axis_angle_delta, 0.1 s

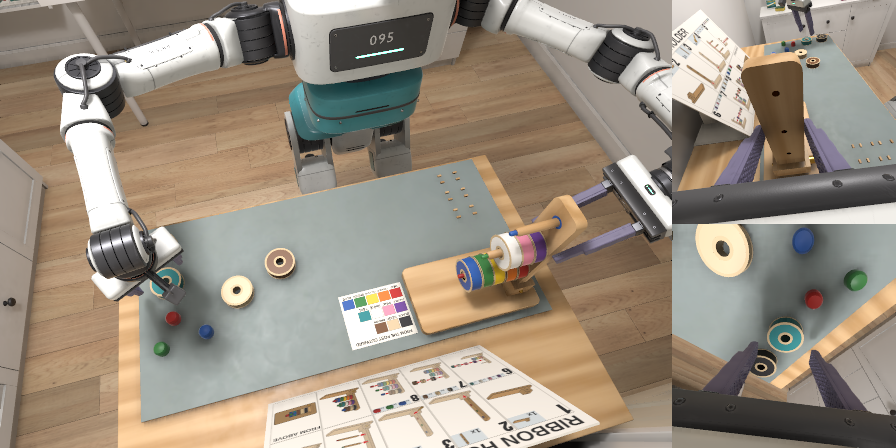R 412 -524 77, -30 -17 -94, 50 -87 0, 79. L 578 175 196, 0 -82 -57, -100 0 0, 60. Base. Camera 779 -252 799, -47 12 -88, 25 97 -1

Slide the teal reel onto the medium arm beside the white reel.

right position: 0.0 0.0 -0.4
left position: 0.0 0.0 0.0; rotation: -0.57 -0.68 0.46 0.1; gripper: 5.0
base: 0.0 0.0 0.0
